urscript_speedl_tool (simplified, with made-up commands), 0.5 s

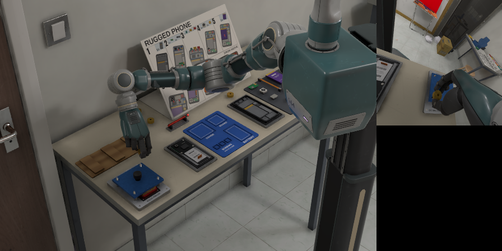R -169 1113 1371, 1 100 1, 39 1 -92, 19, tips 15 29 124, 24 62 125, 6 63 125, -10 42 56, -22 42 51. Base. Camera 1205, -1 60 80, 100 2 0

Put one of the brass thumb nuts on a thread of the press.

speedl(in_tool([-0.019, 0.012, 0.005, 0.00, 0.00, -0.18]), a=5)
rq_move(245)
set_thumb([0.000, 0.000, 0.000])
set_index([0.000, 0.000, 0.000])
set_middle([0.000, -0.002, 0.000])
set_ring([0.000, 0.002, -0.001])
set_little([0.000, 0.000, 0.000])
set_base([0.000, 0.000, 0.000])
